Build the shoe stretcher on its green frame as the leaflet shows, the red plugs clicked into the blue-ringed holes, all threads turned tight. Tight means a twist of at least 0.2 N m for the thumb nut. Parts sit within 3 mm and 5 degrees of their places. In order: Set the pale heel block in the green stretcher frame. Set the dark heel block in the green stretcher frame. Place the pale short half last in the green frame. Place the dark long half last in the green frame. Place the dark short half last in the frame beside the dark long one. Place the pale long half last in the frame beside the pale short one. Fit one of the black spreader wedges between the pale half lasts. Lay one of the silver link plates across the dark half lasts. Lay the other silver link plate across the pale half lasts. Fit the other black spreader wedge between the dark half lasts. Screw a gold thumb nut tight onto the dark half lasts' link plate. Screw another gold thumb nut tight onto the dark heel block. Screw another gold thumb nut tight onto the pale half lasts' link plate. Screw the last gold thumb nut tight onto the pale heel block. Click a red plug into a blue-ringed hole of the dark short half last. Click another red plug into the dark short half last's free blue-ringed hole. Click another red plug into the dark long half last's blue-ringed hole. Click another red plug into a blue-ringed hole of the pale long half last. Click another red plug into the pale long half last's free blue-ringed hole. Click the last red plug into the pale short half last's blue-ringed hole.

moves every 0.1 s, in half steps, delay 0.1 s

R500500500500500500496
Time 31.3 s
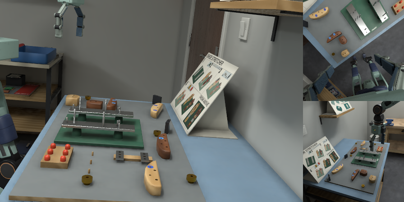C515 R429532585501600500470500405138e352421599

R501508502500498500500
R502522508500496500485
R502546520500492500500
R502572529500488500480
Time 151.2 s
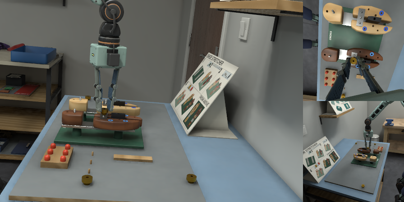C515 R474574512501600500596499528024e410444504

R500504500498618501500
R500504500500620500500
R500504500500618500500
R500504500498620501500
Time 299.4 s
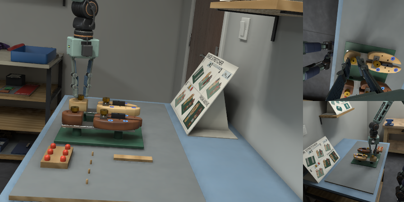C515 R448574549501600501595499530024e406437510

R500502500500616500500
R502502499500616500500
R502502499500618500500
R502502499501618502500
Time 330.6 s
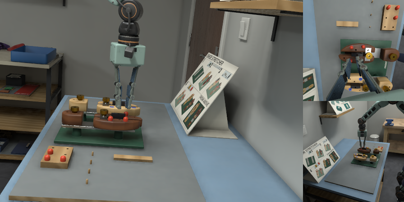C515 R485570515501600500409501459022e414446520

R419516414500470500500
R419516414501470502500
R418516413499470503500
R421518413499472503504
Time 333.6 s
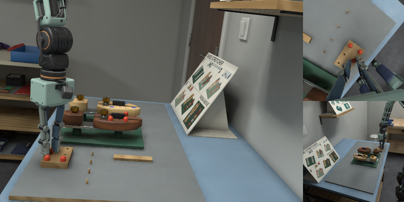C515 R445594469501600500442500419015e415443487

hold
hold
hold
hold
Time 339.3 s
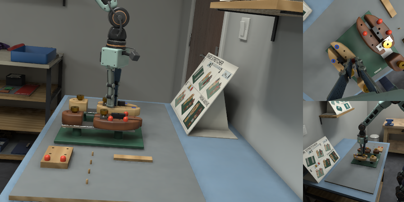C515 R477578543501600500465500406013e413449529

R500498500
hold
hold
R500498500500500500510
R500500500500500500506
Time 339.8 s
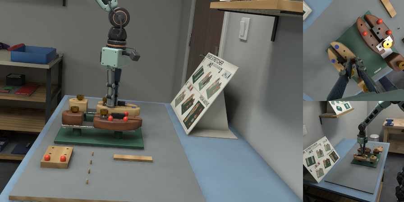C515 R477578543501600500465500406013e413449529

hold
hold
hold
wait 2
R500486500
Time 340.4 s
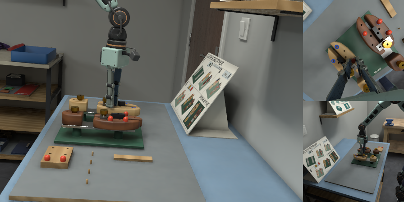C515 R477578543501600500465500406020e413449529

R500468496
R493450474
R484444445500498500503
R476464415
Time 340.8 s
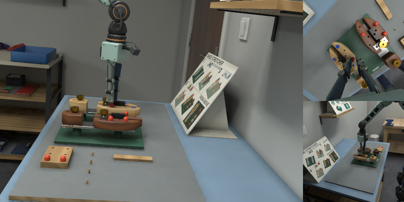C515 R476570539501600500465500406020e408443525

R469490394501496502500
R469510385501496502500
R469518385500496500500
R468524387
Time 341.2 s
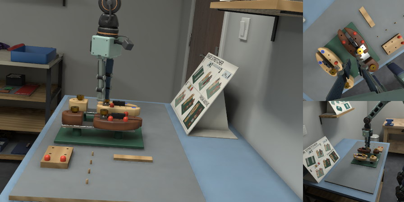C515 R470569516501600501467501405023e406437512

R466530388498496501504
R468530387
R468530387501496502505
R468532387
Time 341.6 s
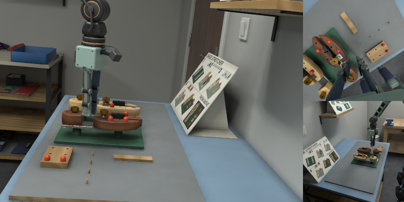C515 R464575491501600501470501405028e409438500

R468532392500496500500
R472530406
R477526421497498499500
R483524439498498501500
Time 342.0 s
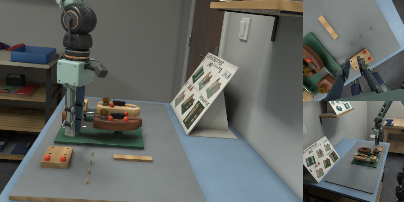C515 R458582469501600501472502404028e412440487

R488522454
R494518472
R496516489
R499510498
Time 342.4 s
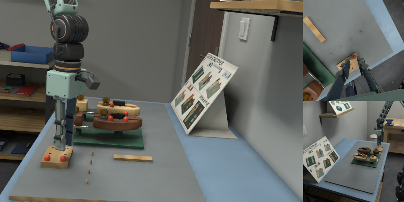C515 R455586460500600501473501404028e414443482

R500506500
hold
hold
hold
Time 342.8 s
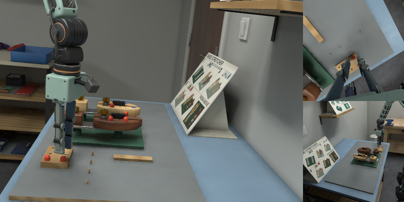C515 R455587460501600501473501404028e414443482

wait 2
R501514497499500498500
R502526495499498498497
R500528496
R501522497
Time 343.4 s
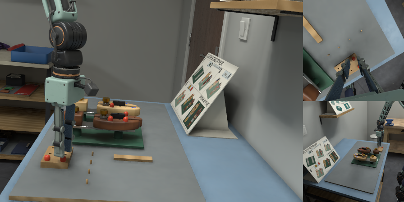C515 R456591459501600500474501403025e417446481

R500514500
R500508500
hold
hold
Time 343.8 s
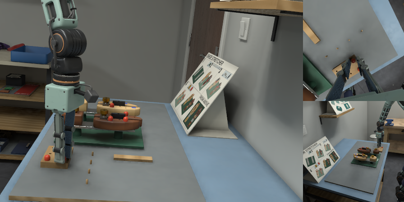C515 R456594459501600500474501403025e418447480

R501500502500500500475
hold
R500500500
hold
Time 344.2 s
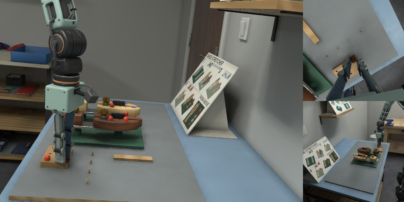C515 R456594460501600500474500403014e418447480

hold
hold
hold
hold
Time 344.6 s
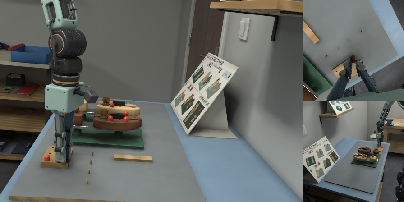C515 R456594459501600500474501403013e418447480

R500486500
R502468504
R509448520
R520434541
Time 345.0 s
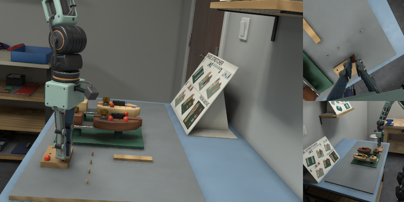C515 R456589460502600500474501403013e414443483

R534434566498502501500
R546442589
R550456600
R553462605
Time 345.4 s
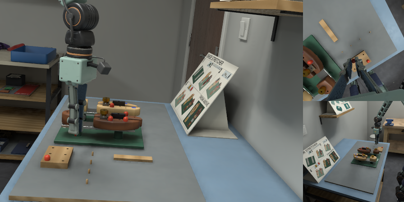C515 R463576477501600500473500404013e410438496

R551470606
R552474608
R552478608
R555478609
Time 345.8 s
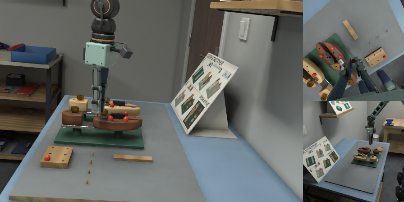C515 R474569500501600500473500404013e410440508

R553482610e515524556
R555486609
R553490610
R553498605
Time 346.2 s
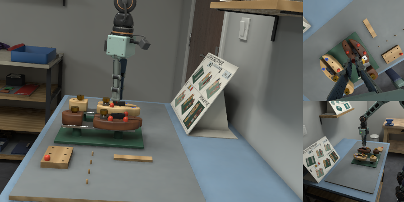C515 R486565525501600500473500404013e414446520

R547510595
R540522581
R527532554
R517536532
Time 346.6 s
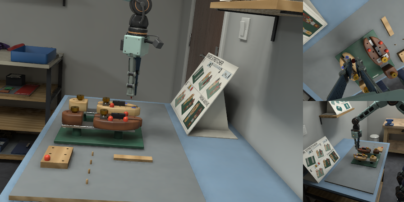C515 R495568544500600500473500404013e420456528

R508532514
R502522504
R500512500
R499506498
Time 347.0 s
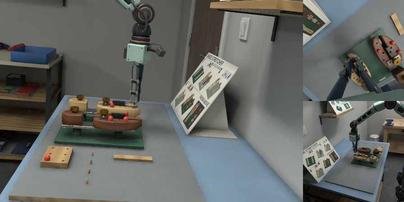C515 R496574547501600500473501404013e422459529

hold
hold
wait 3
R500502500
R497506504
